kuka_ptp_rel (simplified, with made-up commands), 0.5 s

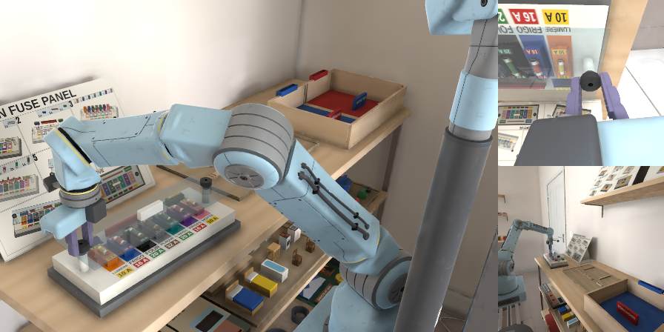R joints -67 40 -53 85 8 85 155, 507 316 108, 0 0 -100, -18 98 0, 25. Torso joints 424. Base. Camera -158 765 677, 50 -73 -47, -81 -59 5

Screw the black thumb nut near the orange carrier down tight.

PTP_REL {A1 -0.03, A2 0.03, A3 -0.06, A4 0.01, A5 0.16, A6 -0.07, A7 0.33}
GRIP(38.4)
